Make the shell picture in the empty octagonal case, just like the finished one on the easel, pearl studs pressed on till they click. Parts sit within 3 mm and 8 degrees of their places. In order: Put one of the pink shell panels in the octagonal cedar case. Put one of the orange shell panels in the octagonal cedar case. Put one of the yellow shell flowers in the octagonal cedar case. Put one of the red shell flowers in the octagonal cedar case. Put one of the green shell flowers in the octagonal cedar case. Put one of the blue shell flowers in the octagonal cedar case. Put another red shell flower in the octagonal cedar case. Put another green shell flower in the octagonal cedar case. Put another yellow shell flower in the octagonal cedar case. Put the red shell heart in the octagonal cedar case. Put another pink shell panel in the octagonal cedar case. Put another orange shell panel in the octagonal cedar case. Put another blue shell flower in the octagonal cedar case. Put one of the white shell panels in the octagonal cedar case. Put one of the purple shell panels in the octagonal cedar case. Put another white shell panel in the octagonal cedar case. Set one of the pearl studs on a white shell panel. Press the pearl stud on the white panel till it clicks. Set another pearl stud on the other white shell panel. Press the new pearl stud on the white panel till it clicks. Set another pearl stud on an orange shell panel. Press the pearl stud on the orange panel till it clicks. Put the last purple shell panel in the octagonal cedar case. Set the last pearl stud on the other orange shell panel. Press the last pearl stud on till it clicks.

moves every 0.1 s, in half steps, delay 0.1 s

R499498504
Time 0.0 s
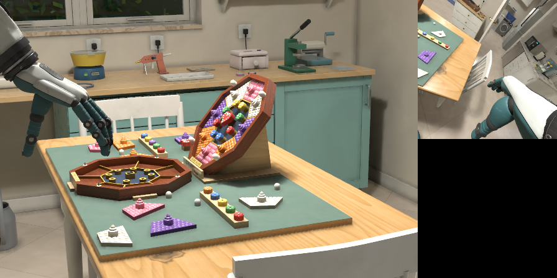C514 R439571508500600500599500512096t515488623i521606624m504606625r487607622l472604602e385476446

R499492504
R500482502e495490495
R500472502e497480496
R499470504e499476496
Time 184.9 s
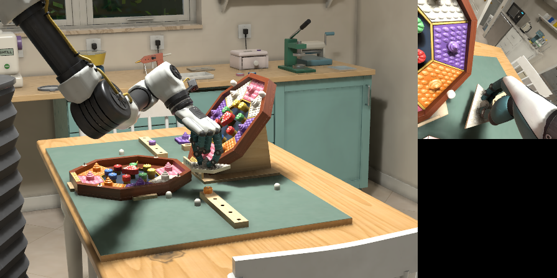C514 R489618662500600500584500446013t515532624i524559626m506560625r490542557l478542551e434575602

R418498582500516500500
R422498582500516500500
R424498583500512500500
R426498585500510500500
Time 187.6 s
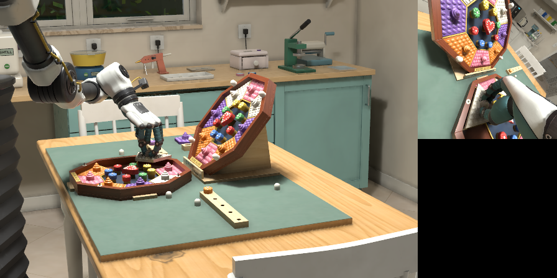C514 R454625709500600499581500441013t515532624i524559625m507560626r490543556l478542551e404567650

R498508500
R496508499
R496506499
R496508497
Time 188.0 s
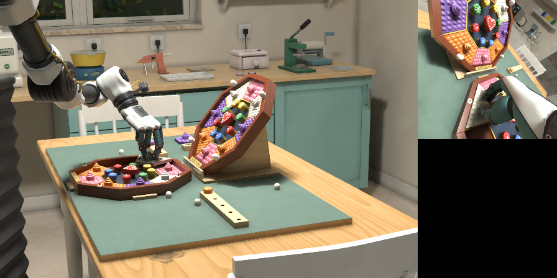C514 R454628709500600499580499440013t515532624i524559625m507560626r490543556l478542551e404566650

R498508498
R498508498
R498508498
R498508498
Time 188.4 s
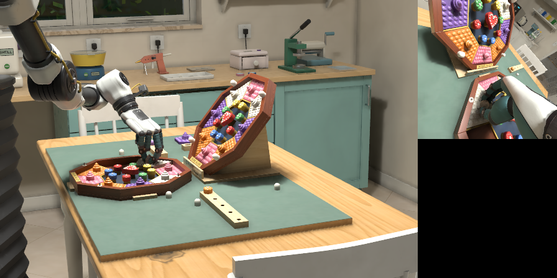C514 R454630709500600499580499440013t515532624i524559625m507560626r490543556l478542551e404566651

R498506498
hold
hold
R498496498t502511497i499494498m499495498
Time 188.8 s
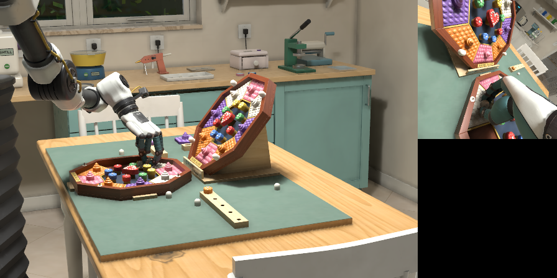C514 R454631709500600500580500440013t515532624i524560625m507560626r490543556l478542551e404565651

R498496500t501504499i500498499m500498499
Rt500499500i500501500m500501500
R498492500t500497500i500503500m501503500
R498472498t500495500i500505500m500505500
R499450496t500492500i500510500m500510500r500498503l500499503
R504436482t500494500i500508500m499507500r500498506
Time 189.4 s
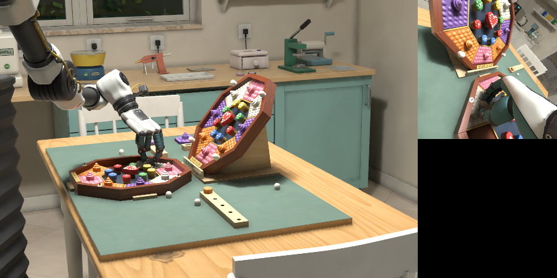C514 R454627709500600500580499440024t515526624i524565625m507566626r490542557l478541552e404567650

R510438469t500497500i500505500r500498506l501498506
R518458456i500501500r500500503
R518480454500502500500r500500502l500500503
R512494469r500500502l500500502
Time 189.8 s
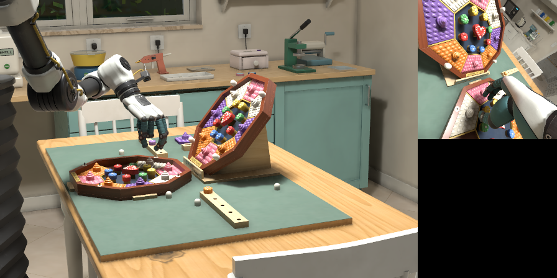C514 R458618701500600500580500440032t515523624i524570625m506570626r490541562l479540557e406572642

Rl500500502
Rr500500502
Rr500500502
Rr500500502
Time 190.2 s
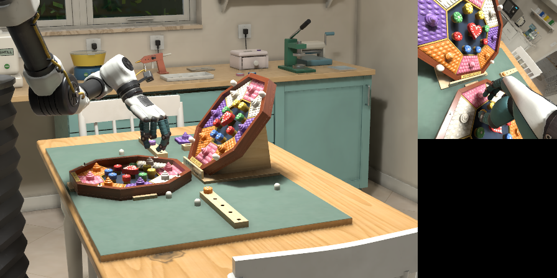C514 R458618700500600500580500440032t515523624i524570625m506570626r490540565l478539559e406572641

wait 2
Rt500496501i499505502m500496497
Rt500486502i497517503m499483486
Rt500474500i494528500m499476469
Rt500470498i493529497m500480460
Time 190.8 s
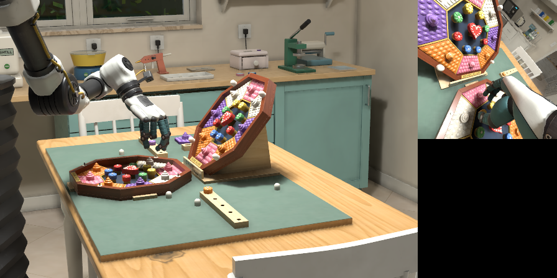C514 R458618700500600500580500440040t515516626i522581628m505559617r490540566l479539559e406572641

Rt500477497i494519496m501490468
Rm501497482
Rm501498493
Rm500499494
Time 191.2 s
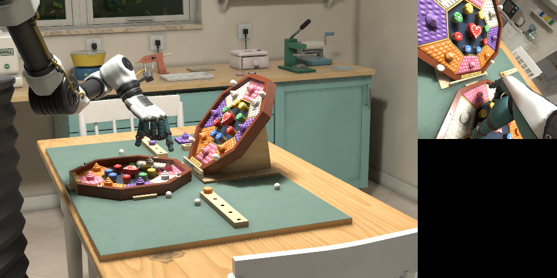C514 R458618700500600500580500440070t515489623i516605624m506544580r490540566l479539559e406572641

R499498494t500504501i499495501m500500496
R507498477500498500500t500511501i499488501
R518496454500496500500t500513501i500488501
R530496427500494500500t500513500
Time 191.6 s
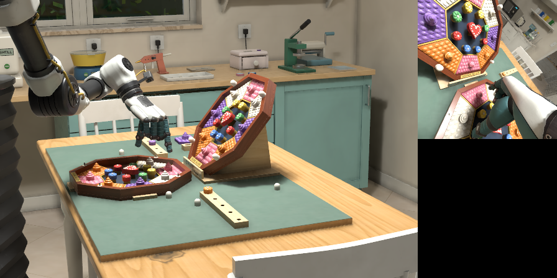C514 R459618698500600500580500440063t515493624i515598626m506543575r490540566l479539559e407573640

R538496408500494500500t500511500i500492499
R542498399500496500500t500512500i500490500
R544498399t500513500i500489500
R542496401t500511500i500488500
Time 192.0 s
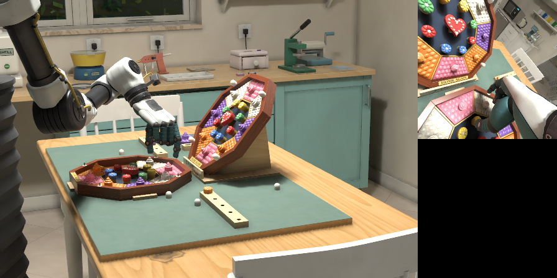C514 R468619679500600500582500443039t515510624i515584626m506544575r490540566l479539559e416581617

R541496403500502500500t500510500i500489500
R541496403500504500500t500508500i500494500
R544498401500506500500t500502500i500495500
R544496401498508500500t500503500
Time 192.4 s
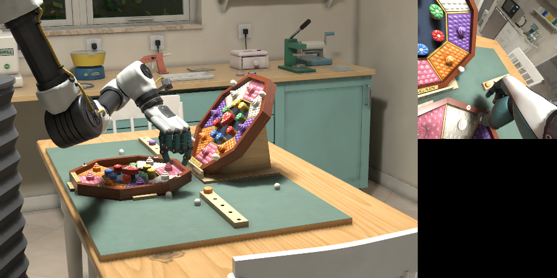C514 R477618659500600500581500442021t515522625i515573626m506543574r490540566l479539559e429578595

R541500405498510500500i500495499m500500499
R538518410500512500500t501507498i501491498m500500497r500500498l500500499
R533538422500510500500t500501500i500499500m500501500r500499500l500499500
R523548447500508500500m500500501r500500501
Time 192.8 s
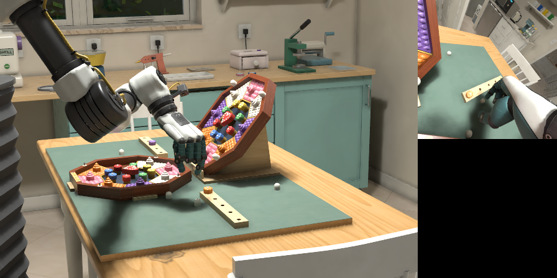C514 R484620641500600500578500437017t515524624i515568625m506543573r490540566l478539559e441569580

R511546475i499504501r500500501
R501530494
hold
R498498502
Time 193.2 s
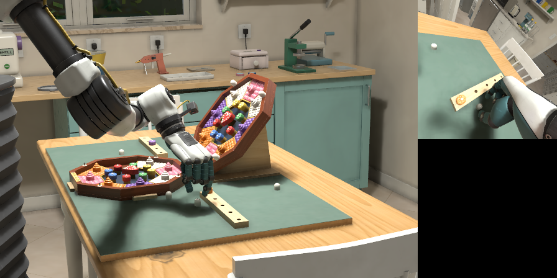C514 R488629634500600500575500434018t515524625i515569626m506543574r490540566l478539559e441567575

hold
hold
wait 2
R497498504
hold
